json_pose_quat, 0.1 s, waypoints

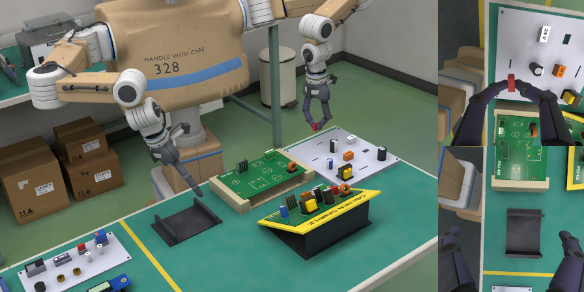R 392 -137 113, -8 33 -94, 98 19 -2, 126, tips 0 -91 135, 0 90 136. L 279 334 88, 1 0 -100, 94 34 1, 6, tips 0 12 146, 0 -10 146. Base. Camera 1539 -428 898, -81 28 -51, 38 92 -8
{"right": {"position": [0.392, -0.137, 0.113], "rotation": [0.136, -0.630, -0.758, -0.102], "gripper": 0.126, "thumb": [0.000, -0.091, 0.135], "index": [0.000, 0.090, 0.136]}, "left": {"position": [0.279, 0.334, 0.088], "rotation": [0.003, 0.574, 0.819, 0.003], "gripper": 0.006, "thumb": [0.000, 0.012, 0.146], "index": [0.000, -0.010, 0.146]}, "base": [0.000, 0.000, 0.000]}

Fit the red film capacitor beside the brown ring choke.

{"right": {"position": [0.393, -0.138, 0.113], "index": [0.000, 0.091, 0.135]}, "left": {"position": [0.319, 0.251, 0.091], "rotation": [-0.002, 0.247, 0.969, 0.001], "gripper": 0.000, "thumb": [0.000, -0.003, 0.138], "index": [0.000, 0.012, 0.134]}, "base": [0.000, 0.000, -0.001]}
